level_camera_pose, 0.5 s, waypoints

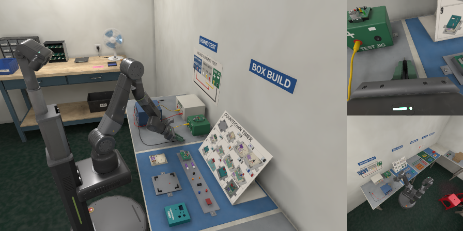R 62 848 1153, 80 59 11, 14 0 -99, 12. Base. Camera 1715, 1 50 87, 100 -1 0
R515712538580559511514500401012 B500500500

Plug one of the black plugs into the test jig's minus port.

R515707538580559511514500401000
